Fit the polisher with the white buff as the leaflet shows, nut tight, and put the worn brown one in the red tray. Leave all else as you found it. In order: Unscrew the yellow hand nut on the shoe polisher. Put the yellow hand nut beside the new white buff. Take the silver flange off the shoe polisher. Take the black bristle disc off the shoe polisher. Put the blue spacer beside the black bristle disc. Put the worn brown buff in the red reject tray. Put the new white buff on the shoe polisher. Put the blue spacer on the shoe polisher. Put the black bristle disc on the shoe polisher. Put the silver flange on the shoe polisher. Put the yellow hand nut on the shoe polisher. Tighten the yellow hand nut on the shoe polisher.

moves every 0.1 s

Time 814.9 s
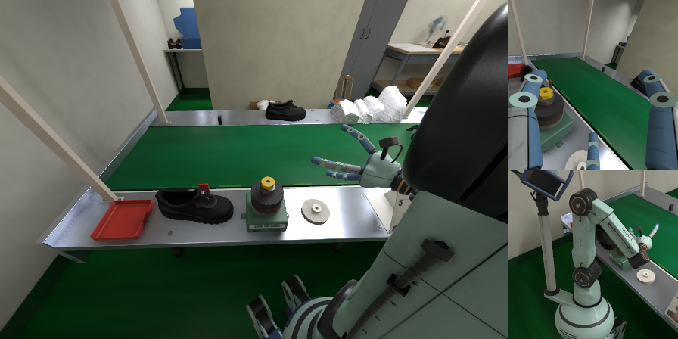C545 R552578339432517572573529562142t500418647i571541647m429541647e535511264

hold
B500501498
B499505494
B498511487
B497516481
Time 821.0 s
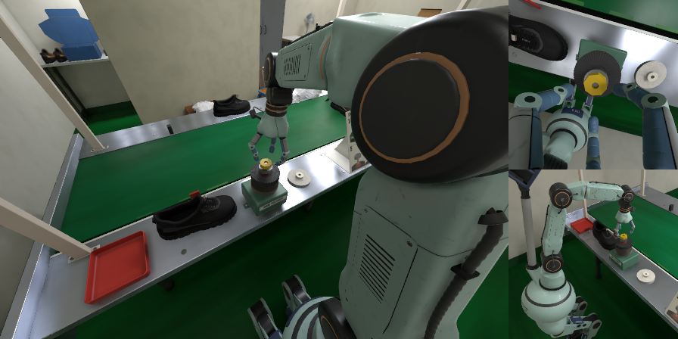C545 R512594357496600494597505523066t500459646i535521647m465520647e535515279

R489498506507503495500
R494499504505502497500
R498499502
hold
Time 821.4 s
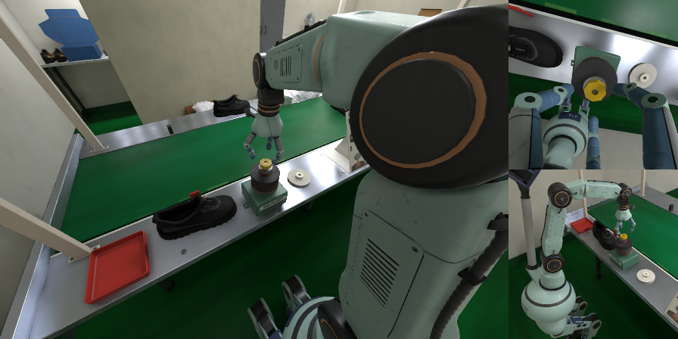C545 R509593359500600500598500520066t500459646i535521647m465520647e535515278

R500500500
hold
R500501500t500505500i495497500m504497500
R501506500
R502512500t500505500m504498500
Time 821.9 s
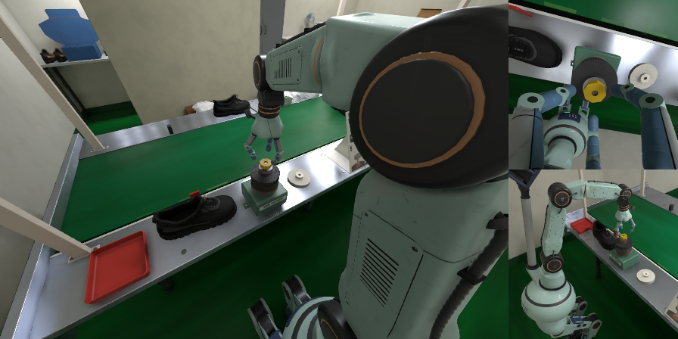C545 R510595359500600500598500521058t500463646i532519647m468518647e535515278

R503517500t500505500i495497500m504498500
R502520500t500505500i495497500m504498500
R501517500t500505500i495497500m504498500
R500512500t500505500i495497500m504498500
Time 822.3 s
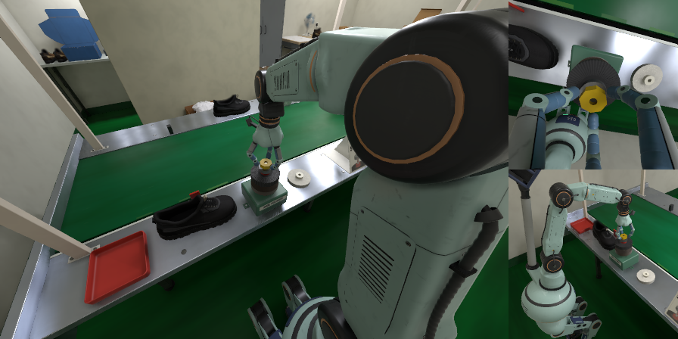C545 R510602359500600500598500521047t500469646i526516647m472516647e534515279

R500507500t500505500i495497500m504498500
Rt500505500i495497500m504498500
Rt500505500i499499499m504498500
Rt500499500i500500499m504498500
Rt500499500m501499500
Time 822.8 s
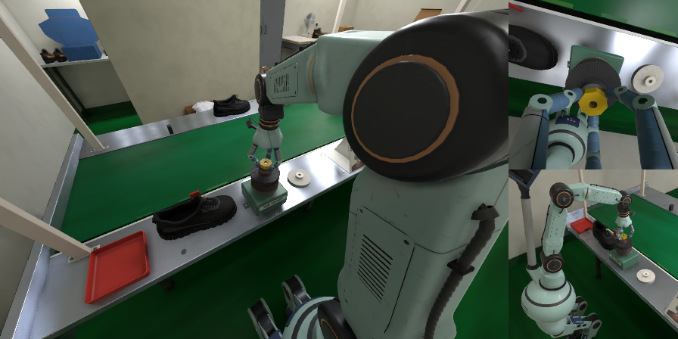C545 R510604359500600500598500521040t500473647i524514647m476514647e534515280

Rt500508497i487492495m509494496
R500500500500498500500t500516494i479488491m517490491
R500500500500495500500i481489492m516490492
R500499500500490500500t500516494i480487491m518490491
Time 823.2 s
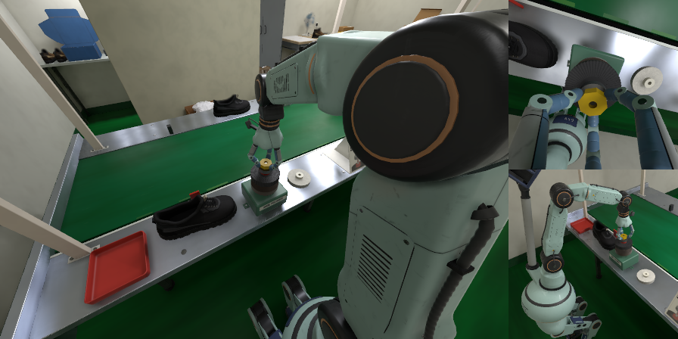C545 R510604359500600500597500526036t500474646i522514646m477513646e534515280

R500499500500485500500t500517493i480486489m520489490
R500499500500478500500t500516494i481487491m518490491
R500499500500470500500
R500499500500460499500
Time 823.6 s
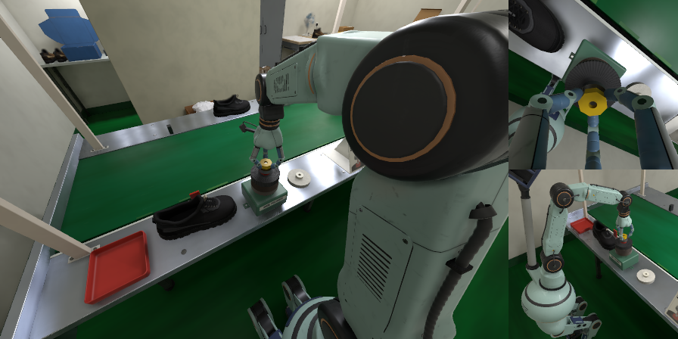C545 R510604359500600500580500560036t500474646i522514646m478513646e534515280

R500499500501453499500
R500499500501450500500t500517493i480486489m520490490
R500499499500450500500t500519492i478484488m522488489
R500499500500449500500t500521491i475483486m525487487
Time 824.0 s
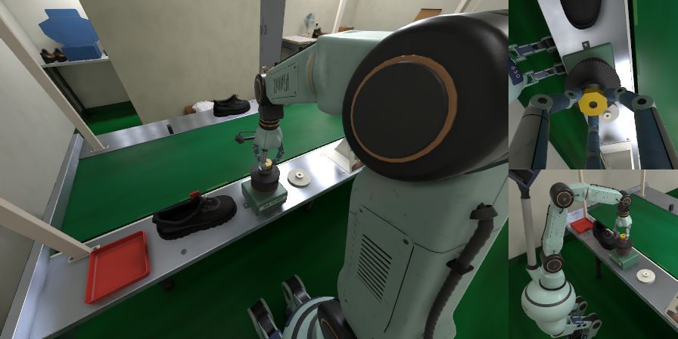C545 R510604359500600500518500598036t500474646i522514646m478513646e534515280

R500499500500449500500t500521490i474482484m526486485
R501499500501449499500m525486486
R500499500501449499500
R500499500501449500500
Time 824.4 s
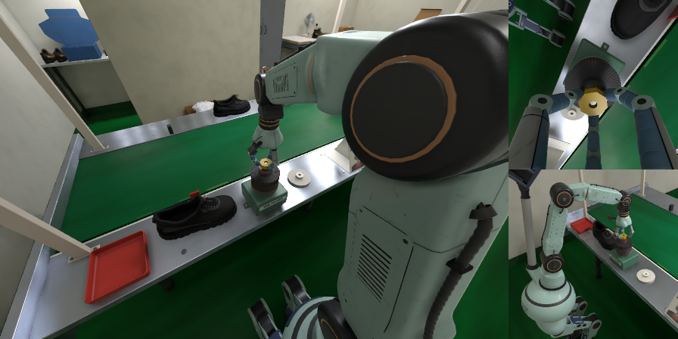C545 R510604359500600500445500583035t500474646i522514646m478513646e534515280

R501499500500450500500
R501499500501449500500
R500499500501450500500
R500499500501449499500
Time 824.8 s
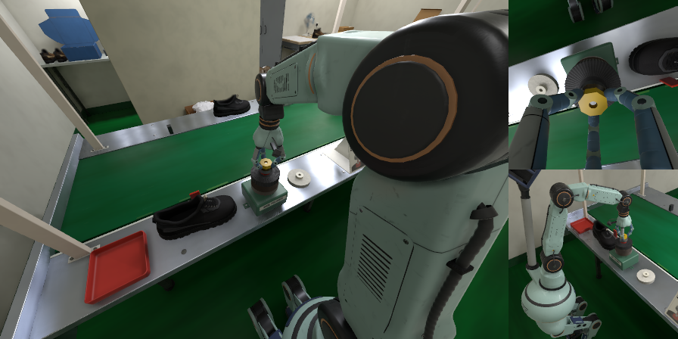C545 R510604359500600500402500522035t500475646i522514646m478513646e534515280

R500499500501449499500
R501499500501449500500
R501499500500449500500
R500499500500450500500
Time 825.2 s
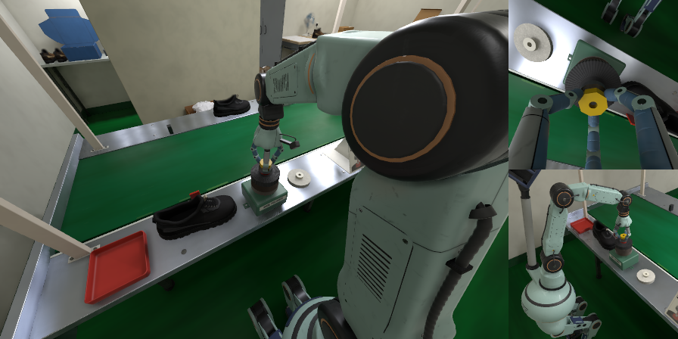C545 R511604359500600500410500457035t500475646i522514646m478513646e534515280

R500499500501450500500
R500499500501450500500
R500499500501449500500
R500499500501449500500
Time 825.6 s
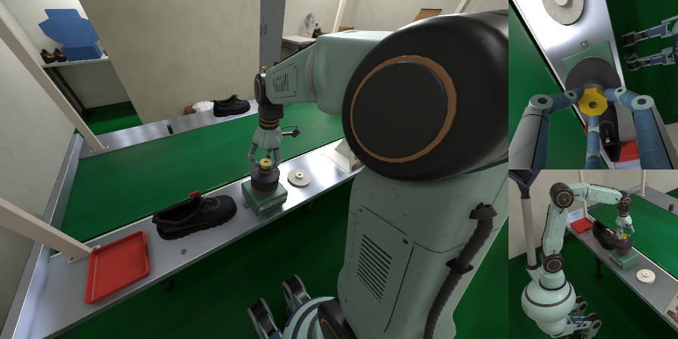C545 R510603359500600500474500404035t500475646i522514646m478513646e534515280

R500499500501453500500
R500499500500470500500
hold
Rt500518492i477483486m522487488
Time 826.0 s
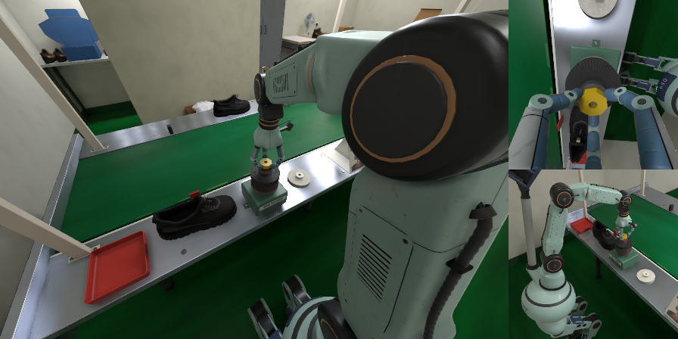C545 R510603359500600500509500400035t500474646i522514646m478513646e534515280

Rt500516494i481484489m518488491
Rt500515494i482485490m517489492
hold
R500499501
hold
Rt500516493i480485489m519489490
Rt500518492i478483487m521487489
Rt500521491i475482485m524486487
Rt500521490i474481484m525485486
Rt500511496i486490494m513492494
R500499501500501500500t500499500i500500501m499500500
R500499501500507500500t500498500i502501500m498501500
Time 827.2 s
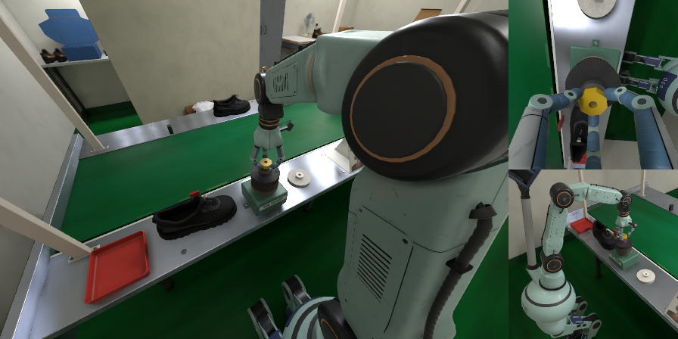C545 R510603359500600500507500400038t500473647i523515647m477514647e534515280

R500499501500515501500t500496500i503502500m496502500
R500500500500528501500t500493500i506503499m494503500
R500500500500542500500i506503499m493502500
R500500500500551500500m495502500
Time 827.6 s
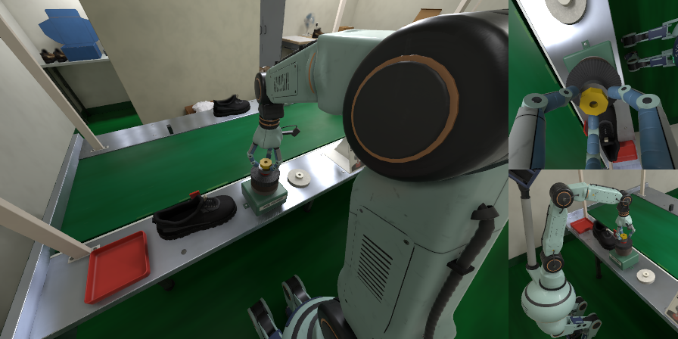C545 R510603359500600500467500406050t500467647i528517646m472517647e534515280

R500500500499553500500i502500500m498500500
R500500500499554500500
R500500500499554500500
R500500500500554500500
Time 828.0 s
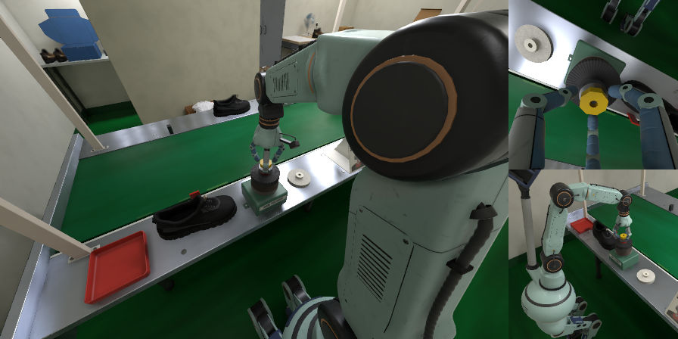C545 R510603359500600500405500467053t500466647i530517646m469517647e534515280

R500500500500554500500
R500500500500554501500
R500500500499553501500
R500500500499554500500
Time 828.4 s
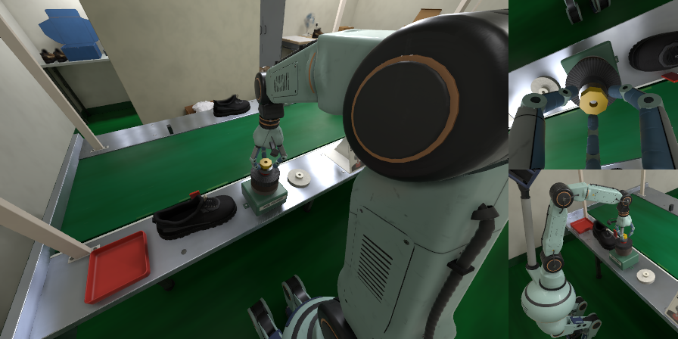C545 R510603359500600500411500546053t500466647i530517646m470517647e534515280

R500500500499554500500
R500500500500554500500
R500500500500555500500
R500500500500554501500
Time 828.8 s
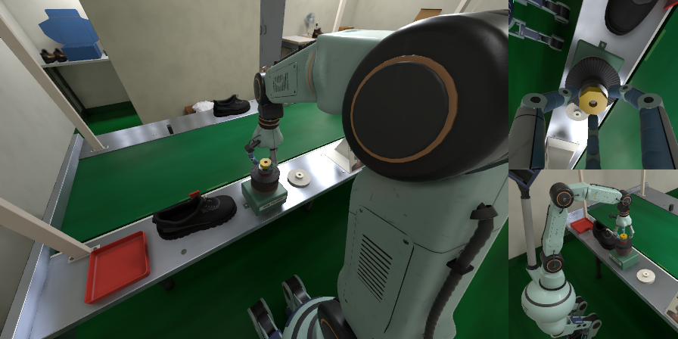C545 R510603359500600500473500596053t500466647i530517646m470517647e534515280

R500500500499554501500
R500500500499554500500
R500500500500554500500
R500500500500553500500
